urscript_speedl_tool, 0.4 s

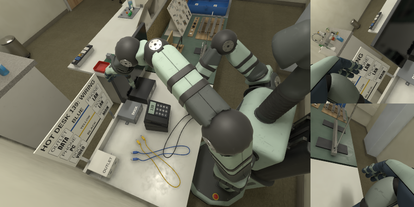R 155 760 600, -10 96 28, 83 -7 55, 81, tips 13 -10 103, 18 89 104, 3 89 105, -11 90 102. L -159 413 371, 0 100 0, 83 0 -56, 81, tips 13 10 103, 18 -89 104, 3 -89 105, -11 -90 102. Base. Camera 942, -8 84 54, 100 10 0

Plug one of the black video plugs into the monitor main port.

speedl(in_tool([-0.078, -0.029, 0.086, -0.25, 0.05, 0.66]), a=5) # right
rq_move(0) # right
set_thumb([0.000, 0.000, 0.000]) # right
set_index([0.000, 0.000, 0.000]) # right
set_middle([0.000, 0.000, 0.000]) # right
set_ring([0.000, 0.000, 0.000]) # right
speedl(in_tool([0.000, 0.000, 0.000, 0.00, 0.00, 0.00]), a=5) # left
rq_move(0) # left
set_thumb([0.000, 0.000, 0.000]) # left
set_index([0.000, 0.000, 0.000]) # left
set_middle([0.000, 0.000, 0.000]) # left
set_ring([0.000, 0.000, 0.000]) # left
set_base([0.000, 0.000, 0.000])
